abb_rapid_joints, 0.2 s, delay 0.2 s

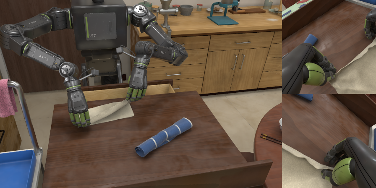R joints 94 35 -112 96 56 -47 73, 569 -111 814, -1 10 -100, 99 13 0, 18, tips 15 30 124, 21 63 126, 4 64 125, -12 63 122, -28 66 109. L joints 55 32 -48 106 47 -80 49, 529 80 882, -4 -25 -97, -98 18 -1, 0, tips 14 -40 125, 22 -47 125, 4 -48 126, -12 -47 122, -28 -49 109. Torso joints 338. Base. Camera 1435 -62 1496, -82 18 -54, 20 98 1
T_ROB_R: MoveAbsJ [94.2,35.0,-112.1,95.6,55.8,-47.4,73.4], vmax, fine, tool0;
T_ROB_R: g_MoveTo 18.1;
T_ROB_R: Set_thumb [15.1,30.1,124.0];
T_ROB_R: Set_index [21.0,62.7,125.7];
T_ROB_R: Set_middle [3.9,63.6,125.0];
T_ROB_R: Set_ring [-12.5,63.5,121.6];
T_ROB_R: Set_little [-27.8,65.6,109.0];
T_ROB_L: MoveAbsJ [54.8,32.5,-48.3,106.1,47.2,-79.8,49.0], vmax, fine, tool0;
T_ROB_L: g_MoveTo 0.0;
T_ROB_L: Set_thumb [13.8,-39.6,125.1];
T_ROB_L: Set_index [22.2,-47.4,124.8];
T_ROB_L: Set_middle [4.0,-48.5,126.2];
T_ROB_L: Set_ring [-12.5,-46.6,122.0];
T_ROB_L: Set_little [-27.7,-49.3,109.2];
Set_torso [337.8];
Set_base [0.0,0.0,0.0];

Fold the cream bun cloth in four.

T_ROB_R: MoveAbsJ [94.5,36.4,-112.1,95.7,56.7,-46.9,71.8], vmax, fine, tool0;
T_ROB_R: g_MoveTo 18.2;
T_ROB_R: Set_thumb [15.2,29.9,124.0];
T_ROB_R: Set_index [21.0,63.2,126.1];
T_ROB_R: Set_middle [3.9,63.7,125.0];
T_ROB_R: Set_ring [-12.4,63.6,121.6];
T_ROB_L: Set_thumb [15.6,-52.6,120.7];
T_ROB_L: Set_index [20.7,-41.3,122.7];
T_ROB_L: Set_middle [4.5,-44.2,124.1];
T_ROB_L: Set_ring [-12.5,-47.4,122.0];
T_ROB_L: Set_little [-27.5,-49.6,109.2];
Set_base [0.0,0.1,0.0];
